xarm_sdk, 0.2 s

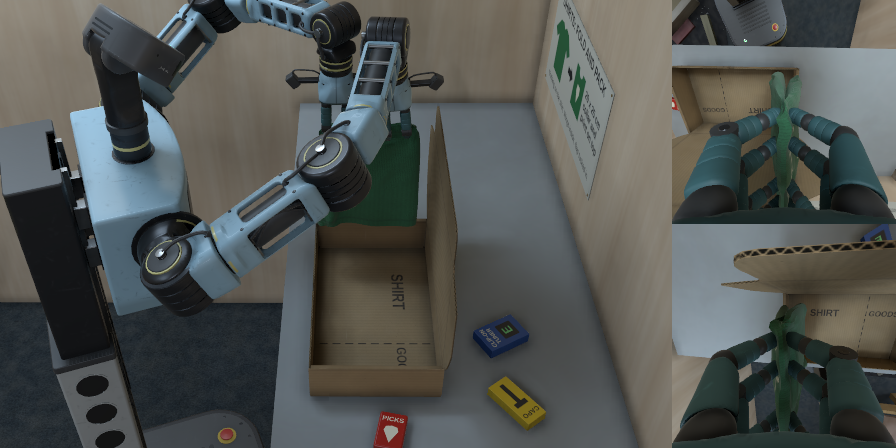R 542 47 337, 16 10 -98, -34 -93 -15, 3, tips 18 -11 128, 19 8 128, -19 9 129, -19 -10 129. L 435 86 337, 0 0 -100, 35 94 0, 3, tips 19 10 128, 19 -8 128, -19 -10 128, -19 10 128. Base. Camera 6 -1123 1222, 25 71 -66, 94 -34 -1
right.set_servo_cartesian([542.1, 46.8, 337.1, -171.2, -6.4, -20.9])
right.set_gripper_position(20)
right.move_thumb(18.0, -10.7, 128.4)
right.move_index(18.6, 8.1, 127.8)
right.move_middle(-18.6, 9.3, 128.8)
right.move_ring(-18.6, -9.7, 128.8)
left.set_servo_cartesian([435.1, 86.5, 337.4, -179.8, -0.1, 159.8])
left.set_gripper_position(20)
left.move_thumb(18.5, 10.4, 128.1)
left.move_index(18.6, -8.4, 127.9)
left.move_middle(-18.6, -9.6, 128.4)
left.move_ring(-18.6, 10.5, 128.3)
base.move(0.0, 0.0, 0.0)

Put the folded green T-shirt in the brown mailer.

right.set_servo_cartesian([543.9, 38.7, 328.7, -167.7, -8.8, -21.9])
right.set_gripper_position(0)
right.move_thumb(18.1, 8.4, 118.3)
right.move_index(18.6, -18.4, 110.7)
right.move_middle(-18.6, -20.3, 109.6)
right.move_ring(-18.6, 19.3, 110.3)
left.set_servo_cartesian([436.5, 78.7, 329.8, -179.8, -0.1, 159.8])
left.set_gripper_position(0)
left.move_thumb(18.1, -7.2, 119.1)
left.move_index(18.6, 18.5, 110.8)
left.move_middle(-18.6, 18.9, 110.2)
left.move_ring(-18.6, -18.3, 110.2)
base.move(0.0, 0.1, 0.0)
